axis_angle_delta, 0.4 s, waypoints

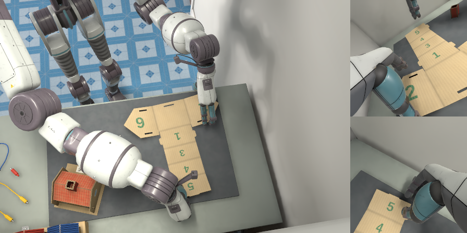R 869 13 946, -33 35 -88, 87 -25 -43, 26, tips 21 35 153, 30 81 155, 6 81 154. L 609 270 915, 2 -1 -100, -95 30 -2, 119, tips 21 20 148, 30 -131 153, 6 -136 151. Base. Camera 979 -133 2147, -29 22 -93, 53 85 3

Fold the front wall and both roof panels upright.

right position: 0.0 0.2 0.0; gripper: 2.6; thumb: 0.0 0.0 0.0; index: 0.0 0.1 0.0; middle: 0.0 0.1 0.0
left position: -0.6 -1.1 0.8; rotation: -0.62 -0.78 -0.11 4.6; thumb: 0.0 -0.6 0.4; index: 0.0 0.9 0.2; middle: 0.0 0.7 0.3
base: 0.0 0.0 0.0
